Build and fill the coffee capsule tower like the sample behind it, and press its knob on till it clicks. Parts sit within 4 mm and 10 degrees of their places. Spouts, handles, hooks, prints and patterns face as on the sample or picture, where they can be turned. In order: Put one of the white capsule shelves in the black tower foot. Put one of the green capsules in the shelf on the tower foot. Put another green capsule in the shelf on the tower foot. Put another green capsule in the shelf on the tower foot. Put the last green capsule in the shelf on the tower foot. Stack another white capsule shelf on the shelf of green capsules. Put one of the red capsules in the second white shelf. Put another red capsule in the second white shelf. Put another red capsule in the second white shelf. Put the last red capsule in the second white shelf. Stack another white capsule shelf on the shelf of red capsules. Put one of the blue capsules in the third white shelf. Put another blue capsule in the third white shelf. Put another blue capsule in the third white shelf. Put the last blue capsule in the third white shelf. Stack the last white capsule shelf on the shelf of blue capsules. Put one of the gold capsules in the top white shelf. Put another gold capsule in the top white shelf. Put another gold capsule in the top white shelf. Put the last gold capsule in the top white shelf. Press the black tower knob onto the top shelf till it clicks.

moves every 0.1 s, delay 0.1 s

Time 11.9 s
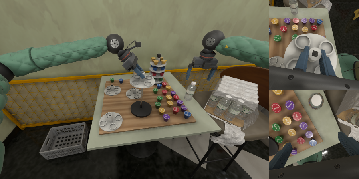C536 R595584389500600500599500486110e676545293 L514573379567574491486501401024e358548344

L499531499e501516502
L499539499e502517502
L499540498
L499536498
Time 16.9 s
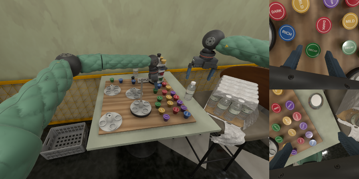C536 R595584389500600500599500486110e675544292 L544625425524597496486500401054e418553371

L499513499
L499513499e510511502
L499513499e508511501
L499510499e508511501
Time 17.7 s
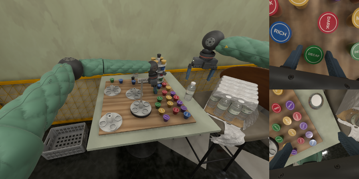C536 R595585389500600500599500486110e676545292 L545634426524597496486500401054e419558371

L499497499500500500484
L498498499
hold
hold
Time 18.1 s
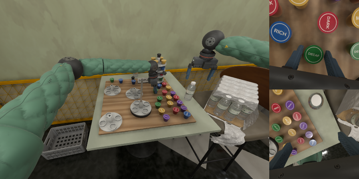C536 R595585389500600500599500486110e675545293 L544634426524597496486500401042e419558371

L500497499
R499498499 L500488499500499500500
L499477499500498500496
L498468499500494500500
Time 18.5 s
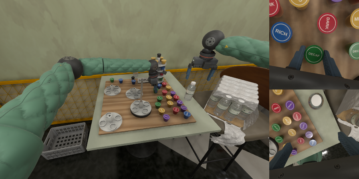C536 R595585389500600500599500486110e675545292 L545631425524597497487500401041e419557371

L499467497500489500500
L501471491500486500500e500485499
L503480481500485500500e502486500
L505486472500483500500e499488499
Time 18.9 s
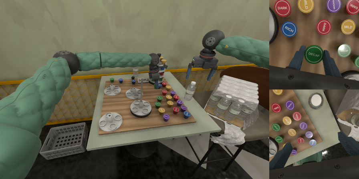C536 R595584389500600500599500486110e676545292 L545620423524597500503500400041e417550370

L505491466500482500500e498492499
L505496463500481500500e500492499
L505497463500481500500
L505499461500480500500
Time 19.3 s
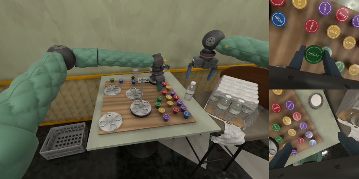C536 R595584389500600500599500486110e676545293 L547617410523597507528500404041e415544370

L504499461500480500500
L501500461499480500500e503493500
L497500462499481500500
L492500463500481500500
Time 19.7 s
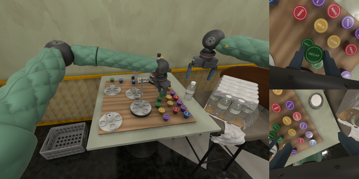C536 R595584389500600500599500486110e675545293 L549617394520597513554500416041e415539369

L488501463500480500500
L484500465500480500500e495497499
L480500466499480500500e493496498
L476500469499480500500e490495497
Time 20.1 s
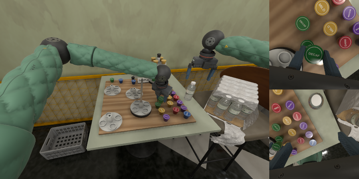C536 R595585389500600500599500486110e675546293 L544618380516597519575500434041e413536368

L474500472500480500500
L471500473500480500500
L470501476500481500500
L468502481499481500500
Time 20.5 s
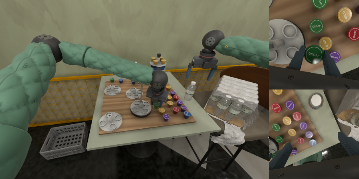C536 R595584389500600500599500486110e675545293 L533619368510597522591500458041e407533367

L469502487500483500500
L474503498500486500500e485504496
L480504509500488500500e489504497
L486506514500492500500
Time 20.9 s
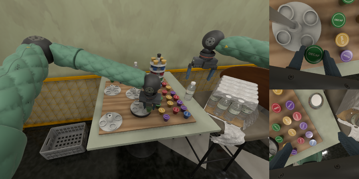C536 R595585389500600500599500486110e676546293 L522621365505597524598500480041e399534364

L490508512500495500500
L494505507
hold
hold
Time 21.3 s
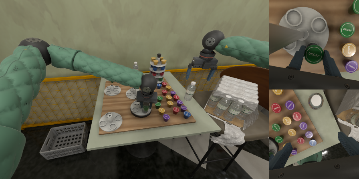C536 R595585389500600500599500486110e676546293 L519623370504597524599500486041e396535363

hold
L499503499500499500500
L498507500
L498509500
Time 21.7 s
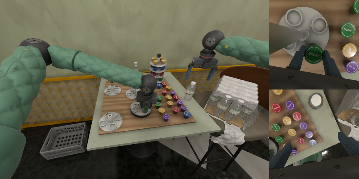C536 R595585389500600500599500486110e676546293 L519624370503597524599500487041e396536364

L499508500
L499505499
L499502499500500500513
L499500499
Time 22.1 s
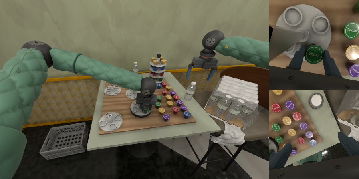C536 R595585389500600500599500486110e676546293 L518628370503597524599500487041e396538364

hold
hold
L499497499
L500489499
L500481498499500500500e502491499
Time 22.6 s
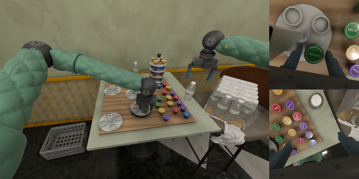C536 R595585389500600500599500486110e676546293 L518628370503597524599500487054e396538364

L502477495496500501500
L506480492492501501500
L516487489488502502500
L524493486484503502500
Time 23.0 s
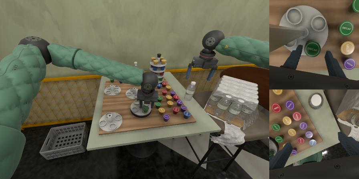C536 R595584389500600500599500486110e676545293 L520620369502598518599500486054e397534364

L530498485482503503500
L531501486482503503500e537515512
L528502494483502503500
L523502504484502503500
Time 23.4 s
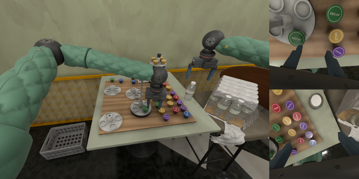C536 R595584389500600500599500486110e676545293 L531619363499600495598500482054e408537368

L514502516484502503500
L507503525482503503500
L502502531482503503500
L500502531483503504500
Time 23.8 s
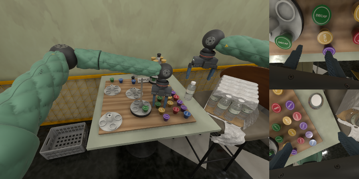C536 R595584389500600500599500486110e675545293 L538620369493595471598500479054e418544371

L500503528484503504500e528520505
L502505522487502503500
L504507514491501502500
L505508507495501502500
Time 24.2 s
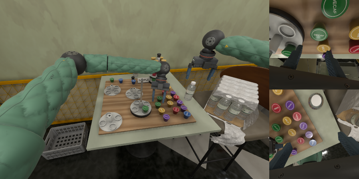C536 R595584389500600500599500486110e675545293 L539622380488586450597500475054e426552372

L504505503
L501501500
L499499499500500500500
hold
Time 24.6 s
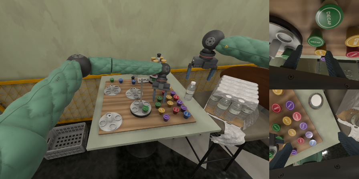C536 R595584389500600500599500486110e675545293 L541625383485583446597500474054e430555372

L499500499
L499505499
L499511499
L499516499
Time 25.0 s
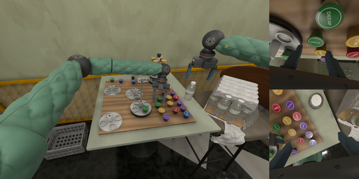C536 R595584389500600500599500486110e675545293 L540626383485583446597500474054e430556372

L499516499
L499513499
L499507499
hold
